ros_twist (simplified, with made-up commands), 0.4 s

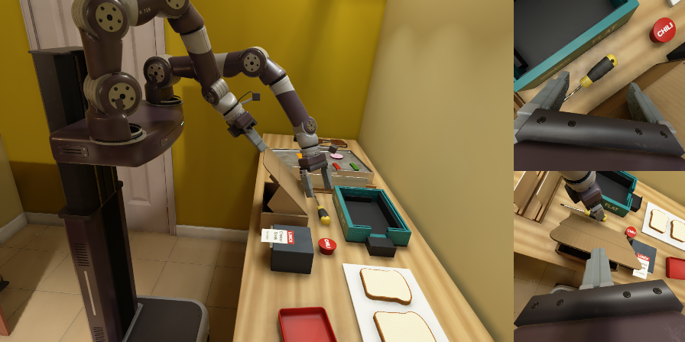R 419 14 259, 67 -2 -74, 38 -85 36, 0. L 629 51 102, 31 -32 -90, -72 -69 0, 94. Base. Camera 421 -920 606, -1 91 -42, 100 4 6

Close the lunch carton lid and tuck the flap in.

right_twist: {linear: {x: -0.005, y: 0.003, z: -0.058}, angular: {x: 0.01, y: 0.03, z: 0.00}}
right_gripper: {position: 0.000}
left_twist: {linear: {x: -0.007, y: -0.008, z: -0.024}, angular: {x: 0.00, y: 0.00, z: 0.00}}
left_gripper: {position: 0.094}
cmd_vel: {linear: {x: 0.000, y: 0.000}, angular: {z: 0.000}}
